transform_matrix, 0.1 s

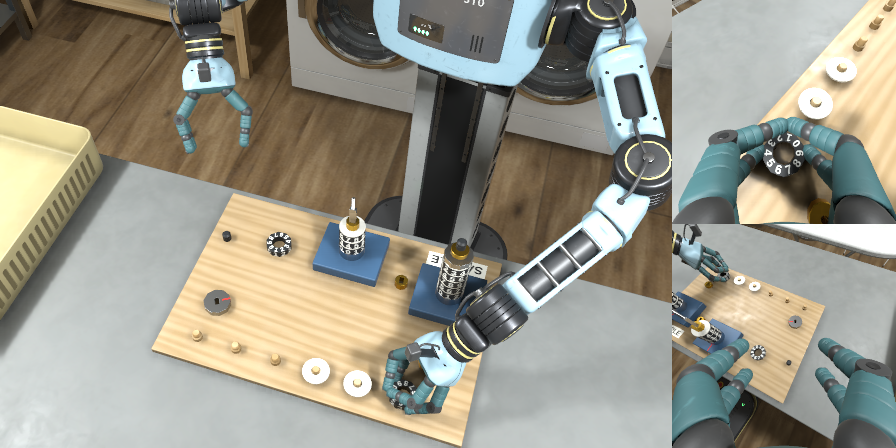R 483 -263 249, 54 38 -76, 57 -82 0, 71, tips 19 -44 131, 19 44 131, -19 44 131, -19 -44 131. L 666 156 39, 47 -45 -76, -69 -72 0, 0, tips 19 9 124, 19 -3 122, -19 -28 130, -19 28 131. Camera 1116 266 1111, -53 -26 -81, -44 90 0
right matrix: 0.618 0.574 0.537 0.483 0.434 -0.819 0.376 -0.263 0.655 0.001 -0.755 0.249; gripper: 0.071; thumb: 0.019 -0.044 0.131; index: 0.019 0.044 0.131; middle: -0.019 0.044 0.131; ring: -0.019 -0.044 0.131
left matrix: 0.545 -0.692 0.473 0.666 -0.524 -0.722 -0.452 0.156 0.654 -0.002 -0.756 0.039; gripper: 0.000; thumb: 0.019 0.009 0.124; index: 0.019 -0.003 0.122; middle: -0.019 -0.028 0.130; ring: -0.019 0.028 0.131

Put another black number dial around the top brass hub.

right gripper: 0.072; ring: -0.019 -0.044 0.130
left matrix: 0.544 -0.692 0.474 0.666 -0.525 -0.722 -0.451 0.156 0.654 -0.003 -0.756 0.040; gripper: 0.034; thumb: 0.019 0.026 0.132; index: 0.019 -0.026 0.131; middle: -0.019 -0.025 0.132; ring: -0.019 0.025 0.132
